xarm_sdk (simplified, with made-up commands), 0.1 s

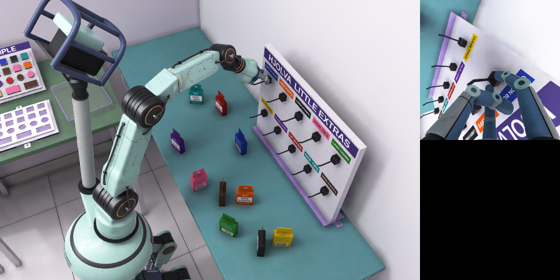R 625 166 1174, 68 1 -73, 73 0 68, 28, tips 0 28 103, 17 9 149, -17 9 150. Base. Camera -35 -839 2231, 26 59 -76, 91 -42 -2
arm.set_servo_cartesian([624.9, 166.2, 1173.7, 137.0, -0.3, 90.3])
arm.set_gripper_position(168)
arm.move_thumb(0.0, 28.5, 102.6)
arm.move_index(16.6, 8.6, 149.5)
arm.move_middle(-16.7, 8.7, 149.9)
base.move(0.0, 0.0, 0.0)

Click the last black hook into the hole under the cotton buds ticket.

arm.set_servo_cartesian([625.3, 166.7, 1172.3, 137.1, -0.3, 90.3])
arm.set_gripper_position(57)
arm.move_thumb(0.0, 28.4, 102.7)
arm.move_index(4.6, 3.6, 147.5)
arm.move_middle(-3.7, 2.7, 146.0)
